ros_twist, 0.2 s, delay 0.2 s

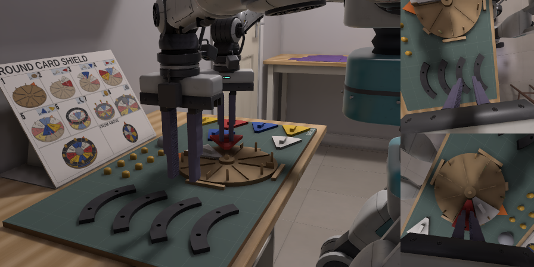R 412 3 68, 0 0 -100, 92 38 0, 11. L 360 331 104, -1 0 -100, -100 1 1, 30. Base. Camera 66 874 359, 42 -86 -29, -90 -43 -2

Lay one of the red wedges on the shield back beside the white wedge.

right_twist: {linear: {x: 0.000, y: 0.001, z: -0.017}, angular: {x: 0.00, y: 0.00, z: 0.00}}
right_gripper: {position: 0.009}
left_twist: {linear: {x: 0.000, y: 0.000, z: 0.000}, angular: {x: 0.00, y: 0.00, z: 0.00}}
left_gripper: {position: 0.030}
cmd_vel: {linear: {x: 0.000, y: 0.000}, angular: {z: 0.00}}
